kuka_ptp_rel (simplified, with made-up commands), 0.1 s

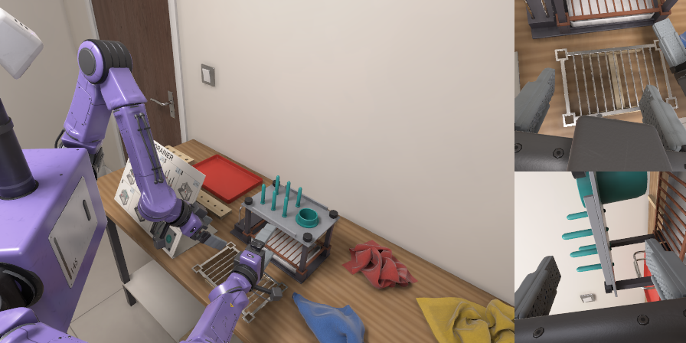R joints 89 29 59 100 128 -41 72, 571 71 1036, 58 81 1, 0 0 -100, 92. L joints 159 -2 40 137 73 53 -55, 418 112 1047, 61 24 -75, 36 -93 0, 94. Torso joints 809. Base. Camera 426 -555 1691, 13 82 -55, 99 -13 4

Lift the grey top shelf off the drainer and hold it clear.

R: PTP_REL {A1 -0.46, A2 -1.93, A3 0.57, A4 -2.52, A5 -0.16, A6 0.67, A7 0.50}
R: GRIP(51.7)
L: PTP_REL {A1 0.03, A2 -0.05, A3 0.12, A4 -0.01, A5 0.09, A6 0.08, A7 -0.03}
